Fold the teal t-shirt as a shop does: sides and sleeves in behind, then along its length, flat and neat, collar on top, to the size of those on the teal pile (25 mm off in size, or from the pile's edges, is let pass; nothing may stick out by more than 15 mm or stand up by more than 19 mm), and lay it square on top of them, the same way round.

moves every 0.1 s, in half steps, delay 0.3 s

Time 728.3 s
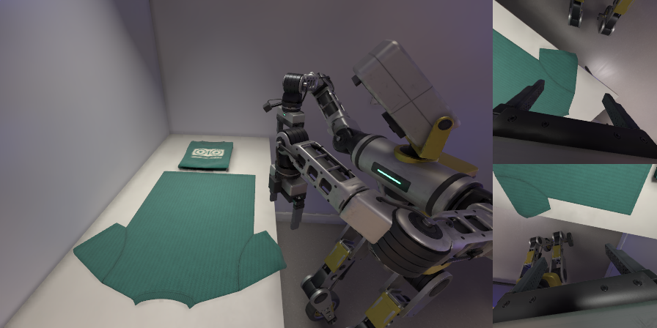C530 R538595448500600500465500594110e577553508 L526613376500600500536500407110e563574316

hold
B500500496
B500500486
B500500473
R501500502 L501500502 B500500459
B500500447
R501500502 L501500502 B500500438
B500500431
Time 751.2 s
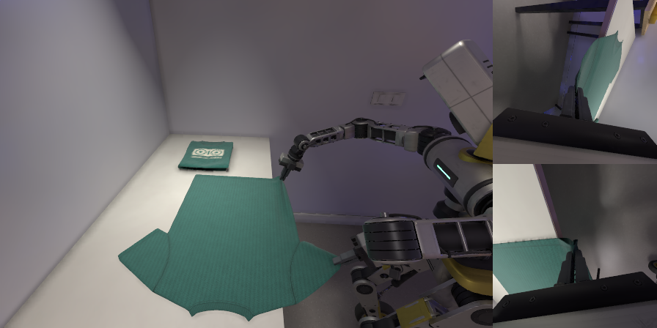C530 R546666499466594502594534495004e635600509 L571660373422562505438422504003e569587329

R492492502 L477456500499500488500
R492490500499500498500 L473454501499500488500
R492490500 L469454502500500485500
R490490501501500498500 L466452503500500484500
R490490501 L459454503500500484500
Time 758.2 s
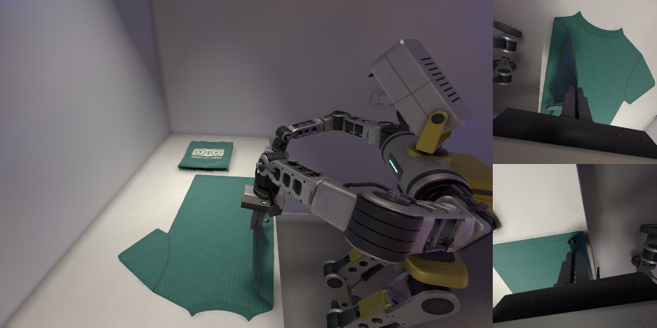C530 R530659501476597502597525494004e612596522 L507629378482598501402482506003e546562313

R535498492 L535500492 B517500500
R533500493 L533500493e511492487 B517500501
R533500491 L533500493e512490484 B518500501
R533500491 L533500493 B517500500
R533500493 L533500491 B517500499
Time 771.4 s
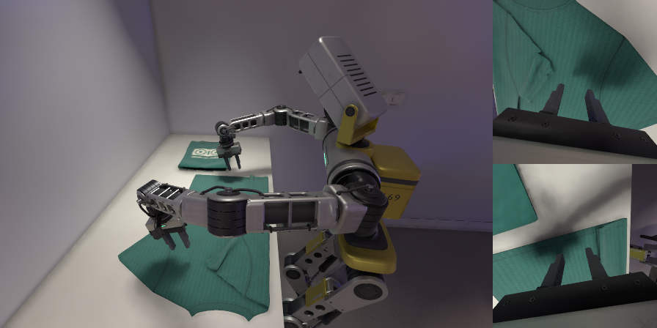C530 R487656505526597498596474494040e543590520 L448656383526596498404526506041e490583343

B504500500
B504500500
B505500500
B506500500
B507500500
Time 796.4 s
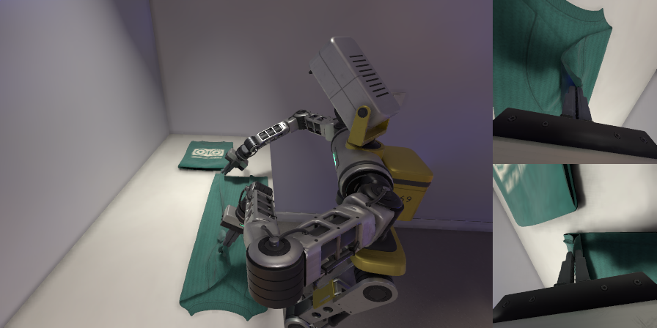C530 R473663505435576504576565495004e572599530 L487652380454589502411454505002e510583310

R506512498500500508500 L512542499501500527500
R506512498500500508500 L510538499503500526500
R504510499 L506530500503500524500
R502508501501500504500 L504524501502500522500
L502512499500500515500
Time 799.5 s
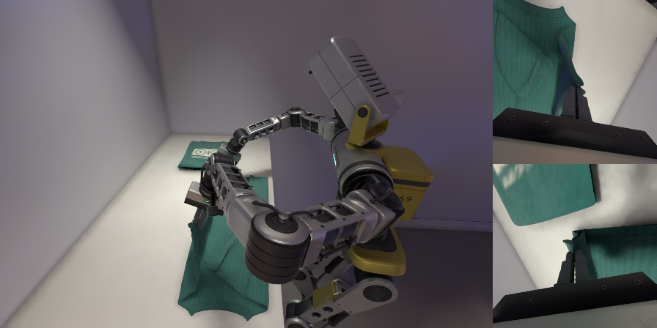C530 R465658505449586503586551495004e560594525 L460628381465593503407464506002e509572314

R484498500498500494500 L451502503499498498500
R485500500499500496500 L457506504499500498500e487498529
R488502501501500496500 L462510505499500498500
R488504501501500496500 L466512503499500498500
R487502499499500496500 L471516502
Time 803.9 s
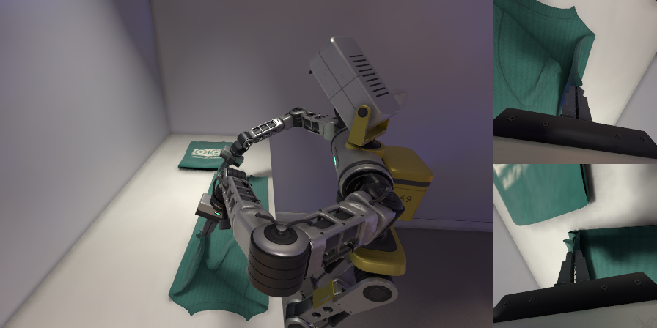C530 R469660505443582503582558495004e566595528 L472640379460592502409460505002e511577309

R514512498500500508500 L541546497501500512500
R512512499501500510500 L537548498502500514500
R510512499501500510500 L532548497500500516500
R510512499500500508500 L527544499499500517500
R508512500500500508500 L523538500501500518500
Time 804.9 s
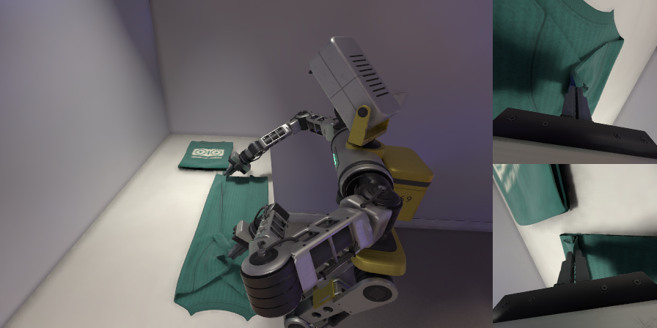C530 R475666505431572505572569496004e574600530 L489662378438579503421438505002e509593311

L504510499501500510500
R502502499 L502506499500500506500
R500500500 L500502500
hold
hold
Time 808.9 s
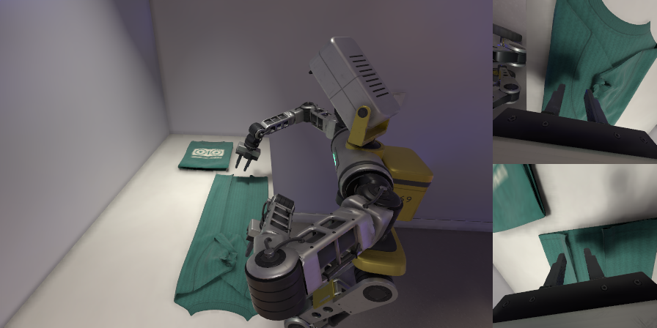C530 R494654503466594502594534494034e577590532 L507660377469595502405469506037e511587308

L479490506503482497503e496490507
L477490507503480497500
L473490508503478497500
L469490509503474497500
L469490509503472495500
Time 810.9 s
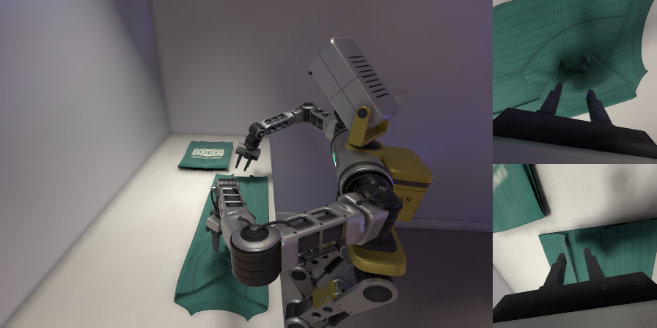C530 R494654503466594502594534494034e577590532 L479658386491599494451491413046e503588322

L487520506505472495503
L489518505505474496500
L491518505503476497500
L493516504503478497500
L493516504503480497500e498504507
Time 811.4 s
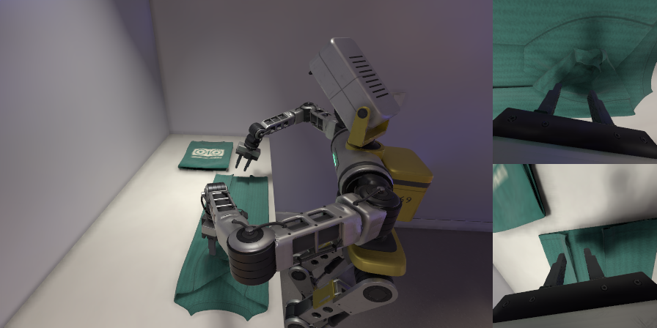C530 R494655503466594502594534494034e577590532 L475663388497600497474496403050e502592324

L495514504503484497500
L497510503502488499503
L499506502
L498502501500498500500
L500500500500500500497
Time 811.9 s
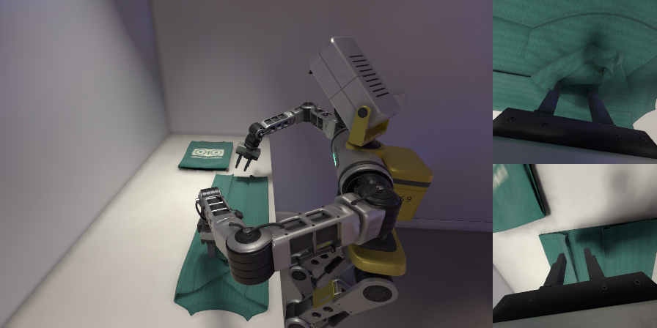C530 R494655503466594502594534494034e577590532 L474667389500600500492500400050e502594326

L500500500500500500500
hold
hold
hold
hold
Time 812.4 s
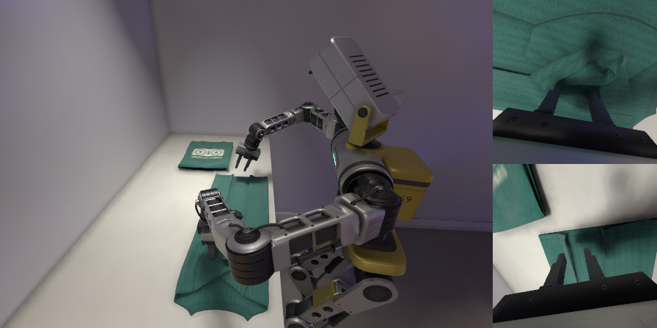C530 R494655503466594502594534494034e577590532 L473667389500600500494500400050e502594326

L500500500500500500503
L500502500500500500503
hold
L500504500500500500497
L500506500
L500506500
L500504500500500500509
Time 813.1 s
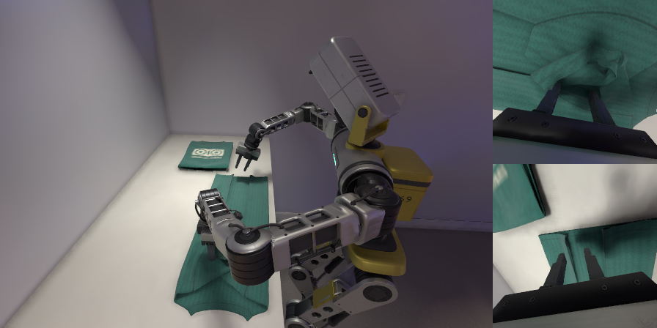C530 R494655503466594502594534494034e577590532 L473668389500600500494500400053e502594326

L500504500
L500506500
L502506499
L502504499
L499504498
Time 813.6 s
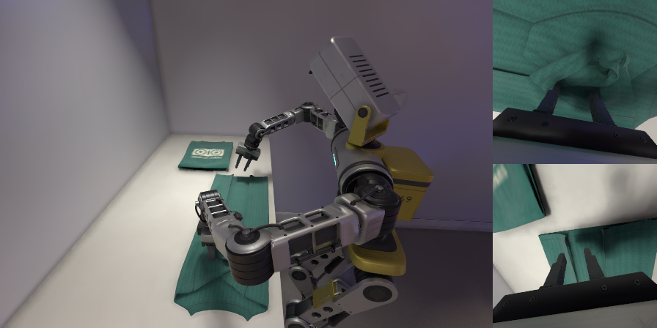C530 R494655503466594502594534494034e577590532 L473669389500600500494500400052e502595326

L499504498
L500506500
hold
L500506500
L500506500
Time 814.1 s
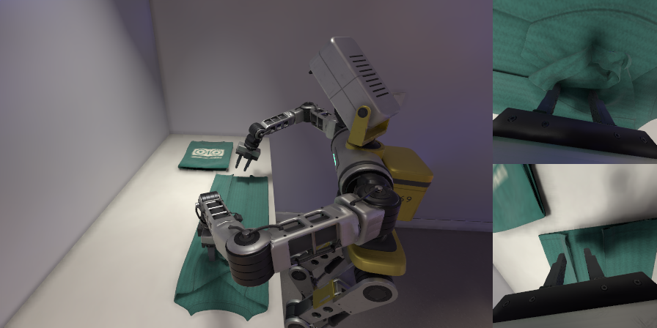C530 R494655503466594502594534494034e577590532 L474670389500600500494500400052e502595326

L500506500
L500508500
L500500500
hold
hold
hold
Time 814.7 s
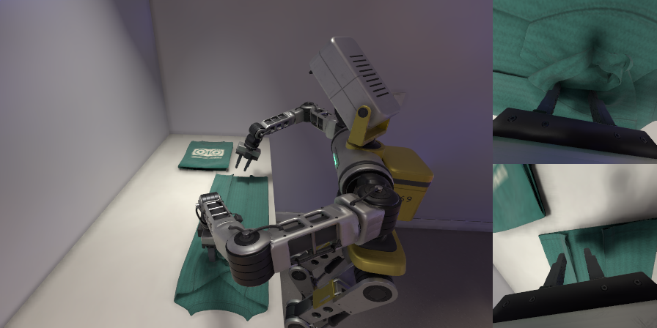C530 R494655503466594502594534494034e577590532 L473670389500600500494500400052e502596326

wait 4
L500500500
L502498499
L512498499
L520498498
L525500499
L527500499
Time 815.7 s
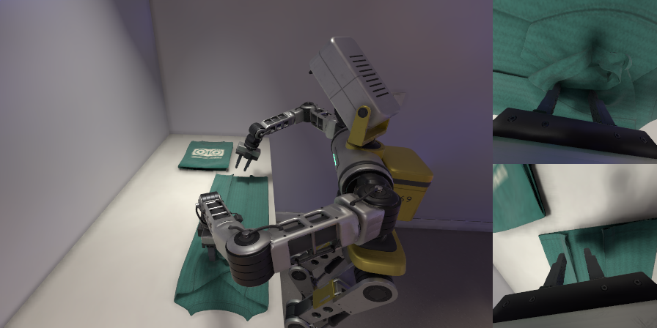C530 R494655503466594502594534494034e577590532 L474670389500600500494500400052e502595326

L527502499
L526502497
L526500497
L527500499
L527500499
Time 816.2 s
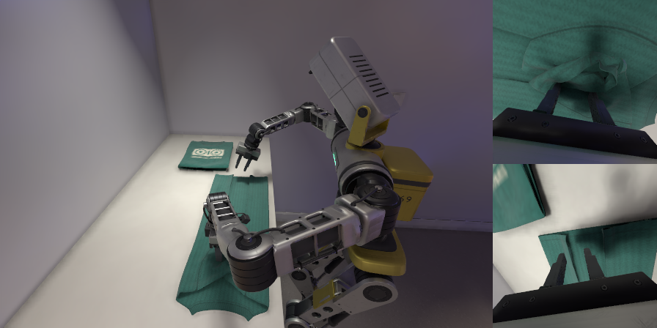C530 R494655503466594502594534494034e577590532 L481670389500600500494500400052e503595323

L526502497
L524502497
L525500499
L527500499
L527500499
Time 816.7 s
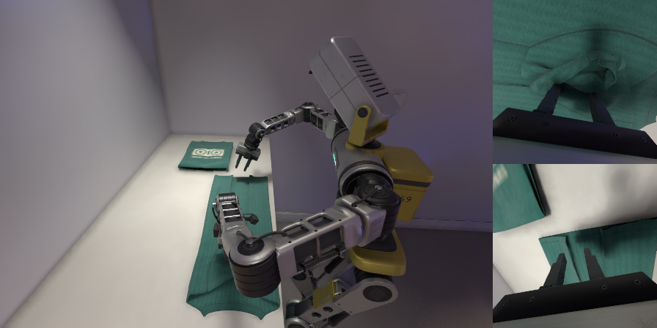C530 R494655503466594502594534494034e577590532 L488670388500600500494500400052e504596321

L527502499
L525502499e501494496
L525500499
L524500497
L516500498
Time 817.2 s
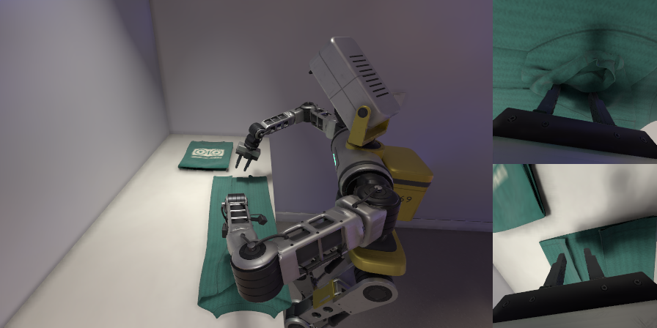C530 R494655503466594502594534494034e577590532 L495670388500600500494500400052e505596319

hold
hold
hold
hold
hold
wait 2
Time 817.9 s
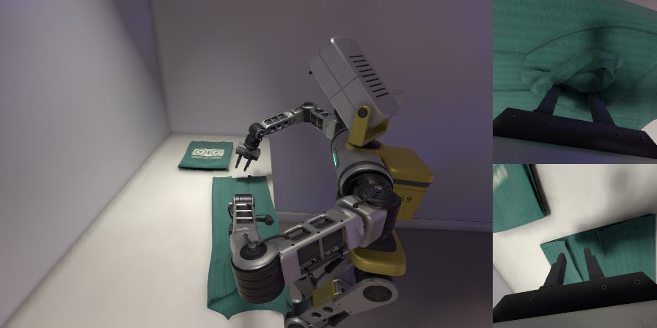C530 R494655503466594502594534494034e577590532 L498670388500600500494500400052e505595319

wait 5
L500504500
L500506500
hold
hold
L496502501
L490502501502502499500
L486502502
L484502500500502500500
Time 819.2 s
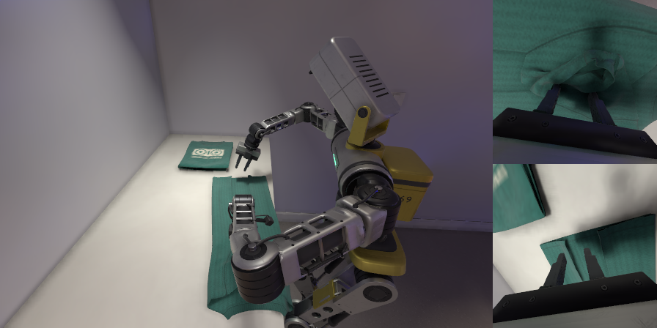C530 R494655503466594502594534494034e577590532 L498671388500600500494500400052e505596319

L482502501
L478502502500502500500
L475502501500504500500
L473502501
L471502502501502502500
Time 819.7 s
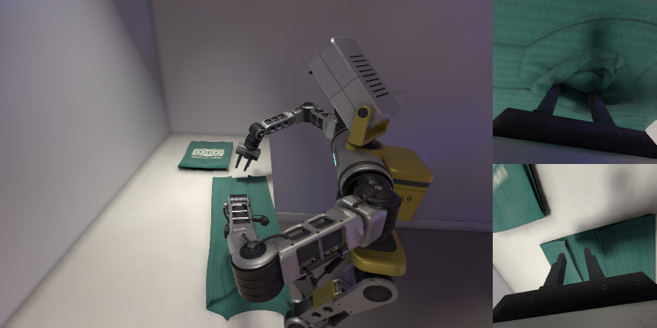C530 R494655503466594502594534494034e577590532 L494671388501600500492500400052e505596319

L471502502501504502500
L469502502500504500500
L469502502500504500500
L469502502
L471502500500502500500
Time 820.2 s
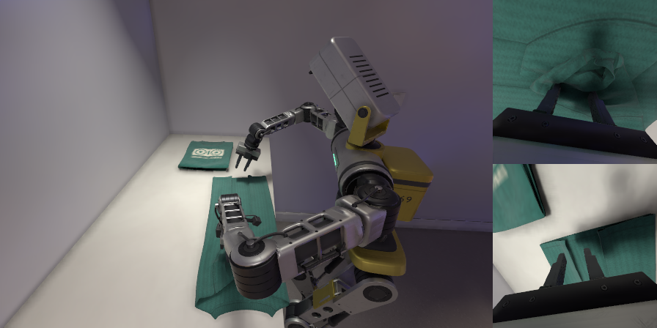C530 R494655503466594502594534494034e577590532 L486671389501600500488501401052e504596321

L471502500500504500500
L473502501
L476502503
L478502502501502502500e494494514
L480502502
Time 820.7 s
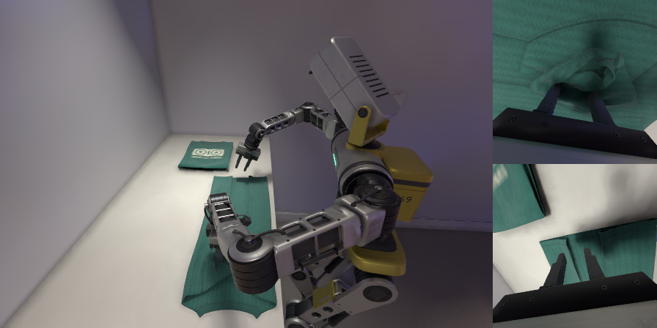C530 R494655503466594502594534494034e577590532 L479671389501600501486501401052e503596324

L482502501500502500500
L484502500500502500500
L487502499
hold
L498502501
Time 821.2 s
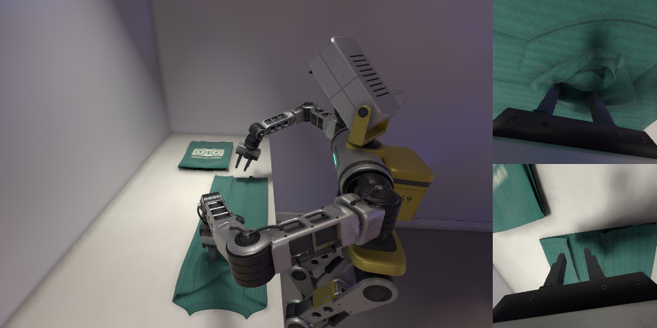C530 R494655503466594502594534494034e577590532 L474671389501600501484501401052e502595326

L498502501
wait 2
L498492499
L498480499
L498468499
L497458497498502501500
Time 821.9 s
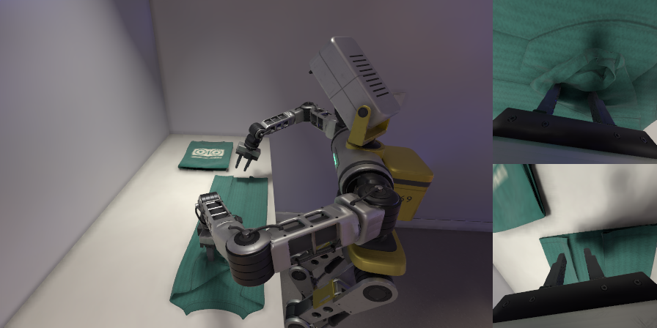C530 R494655503466594502594534494034e577590532 L473669389500600501484501401052e502595326

L495454497
L495456497
L498464499
L496472499
L498486499
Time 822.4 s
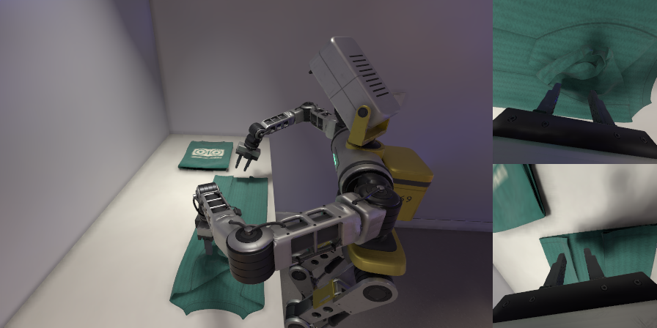C530 R494655503466594502594534494034e577590532 L472659389500600500483500401052e502591325

hold
hold
hold
L500510500
L500520500
L498528499
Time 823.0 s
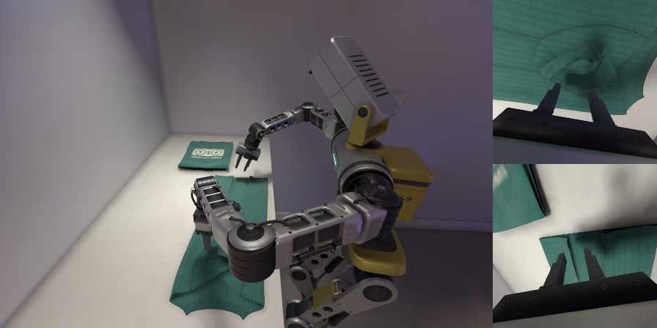C530 R494655503466594502594534494034e577590532 L472656388500600500483500401052e502589324

L498534499501498502500
L498538499
L498536499e498510507
L496530499
L500522500
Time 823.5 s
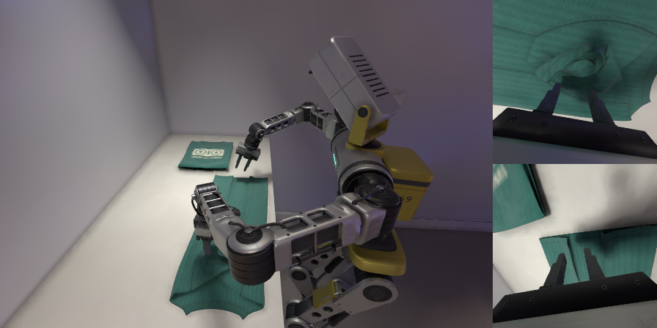C530 R494655503466594502594534494034e577590532 L471664388499600500484500401052e502593325

L508512500
L516504500
L522500498
L523500500
L523500500
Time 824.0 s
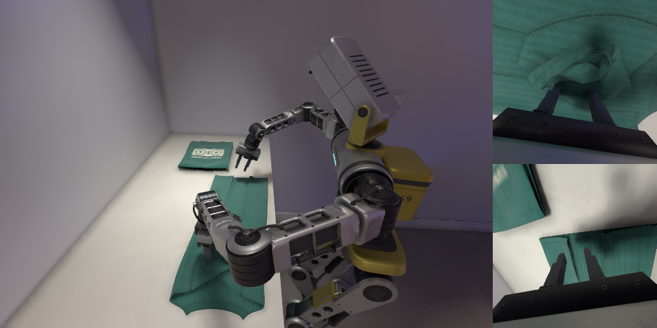C530 R494655503466594502594534494034e577590532 L473668388499600500484500401052e502594325

L520500498
L520500498
L523500500
L523500500
L520500498
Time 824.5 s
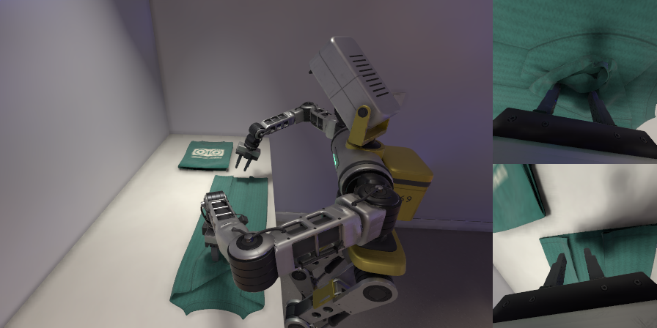C530 R494655503466594502594534494034e577590532 L478668388499600500484500401052e503594323

L520500498
L523500500
L523500500
L521500500
L513500501
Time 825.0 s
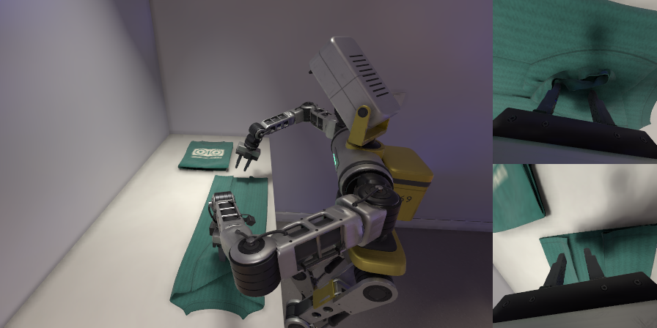C530 R494655503466594502594534494034e577590532 L485668388499600500484500401052e504594321

hold
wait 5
L507498502500500500505
L516498504500500500510
L520498505
L521500502499500498505e499496502
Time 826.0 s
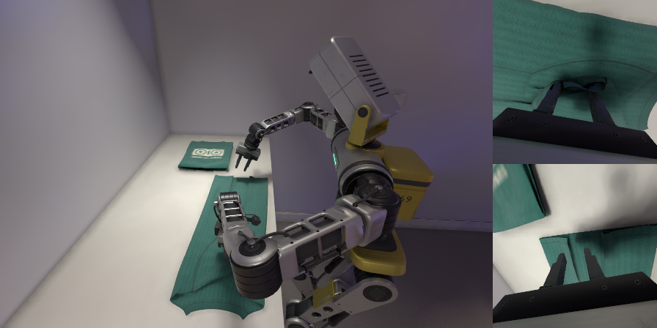C530 R494655503466594502594534494034e577590532 L487668388499600500484500401052e504595320

L521500502e499496502
L520498505500500500505e499496502
L520500505
L520500505500500500505
L520500505
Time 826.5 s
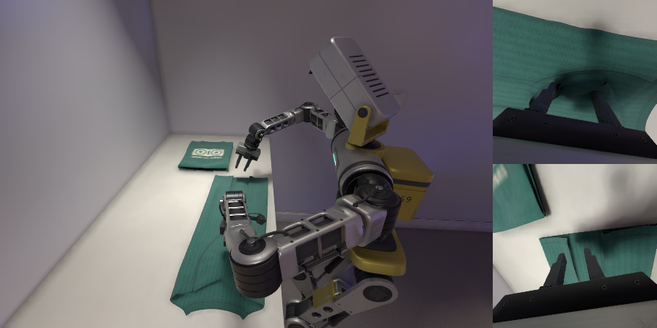C530 R494655503466594502594534494034e577590532 L493668389500600500484500401072e504594320

L520500505499500498505
L520500505
L520498505502500499505
L522498504
L519498503500500500500
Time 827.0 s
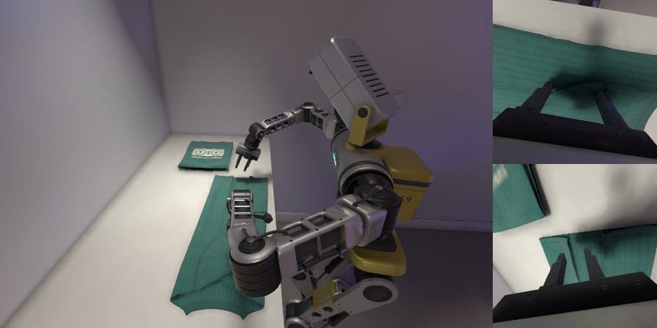C530 R494655503466594502594534494034e577590532 L498668390500600499484500401082e504594321

L521498500
L523498500
L524498497
L522496498
L522496498
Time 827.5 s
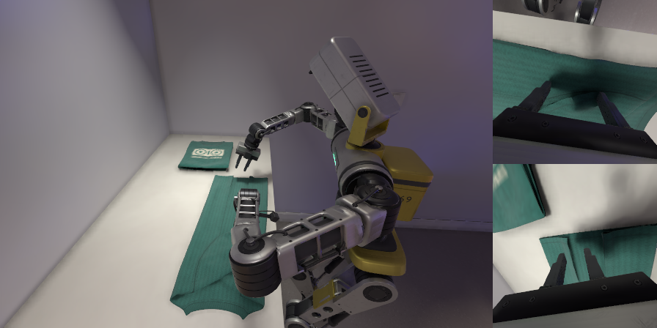C530 R494655503466594502594534494034e577590532 L504667391500600500484500401087e504595321

L523496500
L523498500
L523494500
L516476504
L510456512e493474512
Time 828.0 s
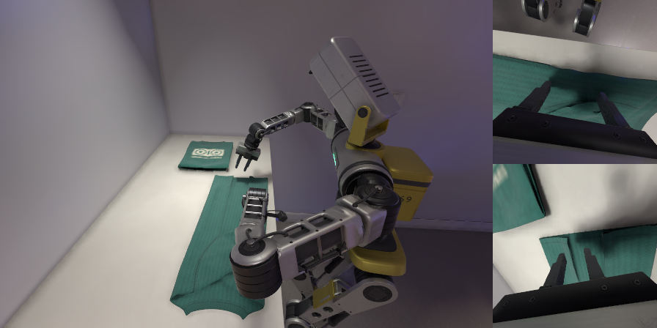C530 R494655503466594502594534494034e577590532 L510666390500600500484500401087e504595320

L506450515
L504454513
L503464510
L502472508
L501484504
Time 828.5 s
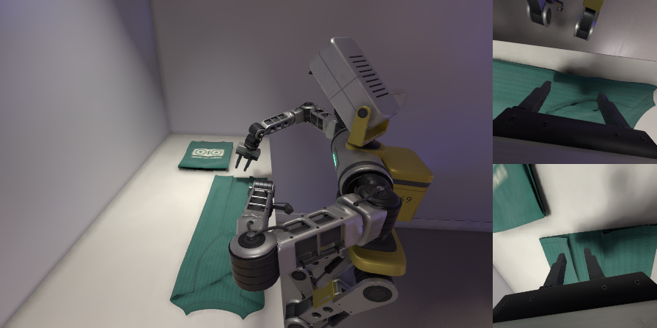C530 R494655503466594502594534494034e577590532 L513656393500600500484500401087e503590322

hold
hold
B501500500
B510500500
B525500500
B539500500
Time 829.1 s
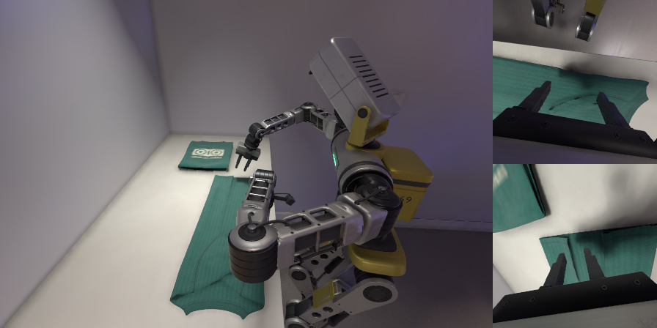C530 R494655503466594502594534494034e577590532 L513652394500600500484500401087e502588323

L496502501 B546500500
B542500500
B529500500
B512500499
B501500491
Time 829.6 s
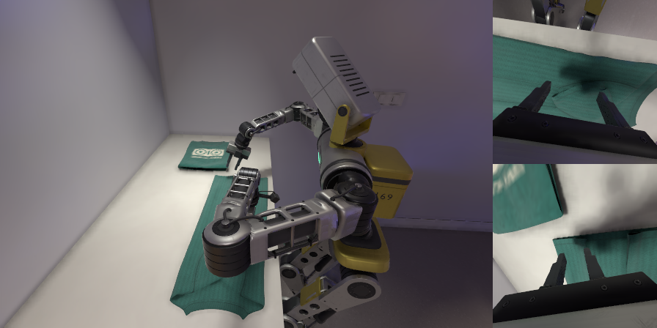C530 R476655508466594502594534494034e559590537 L495653398500600500484500401087e484588327

B498500478
R501500502 B499500463
B500500450
R502500501 L501500502500502500500 B500500439
B500500432
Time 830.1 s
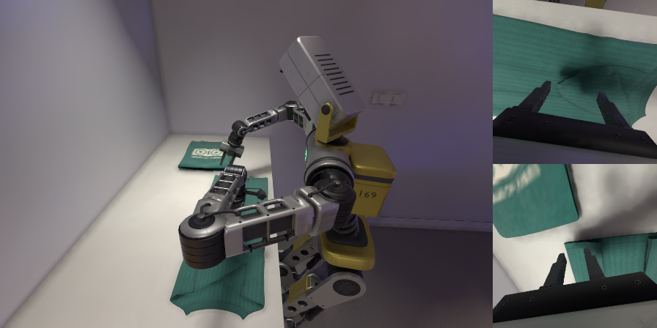C530 R477654512466594504593534490034e564590538 L492652402500600500480500402087e476588334

R502500501 L501500502 B500500428
B500500427
B500500429
B500500436
B500500445
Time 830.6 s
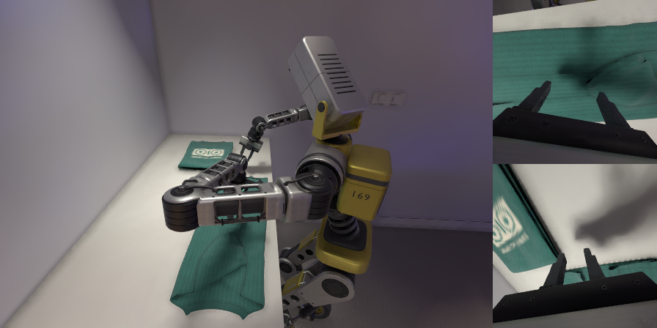C530 R506655533468594512588534468034e597590537 L493652423500600500456500410087e461588361

R498500499 B500500457
B500500471
L499500498 B500500486
R498500499
hold
